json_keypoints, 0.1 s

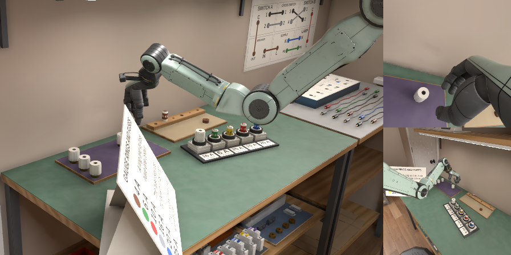R 770 49 119, -1 -1 -100, 81 -59 0, 38, tips 20 27 148, 31 84 149, 8 85 149, -13 48 79. Base. Camera -130 1282 723, 45 -81 -38, -86 -51 8
{"arm": {"points": [771.1, 50.4, 239.0, 746.1, 66.3, 119.1, 793.3, 31.9, 118.9], "thumb": [19.7, 27.2, 148.3], "index": [31.0, 84.5, 149.5], "middle": [8.1, 84.7, 149.5], "ring": [-13.4, 48.4, 79.4]}, "base": [0.0, 0.0, 0.000]}

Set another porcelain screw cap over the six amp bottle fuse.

{"arm": {"points": [796.0, 68.5, 230.9, 770.5, 82.4, 110.9, 821.1, 53.7, 110.9], "thumb": [19.8, 27.1, 148.3], "index": [31.0, 84.3, 149.5], "middle": [8.0, 84.1, 149.5], "ring": [-13.3, 48.8, 78.9]}}
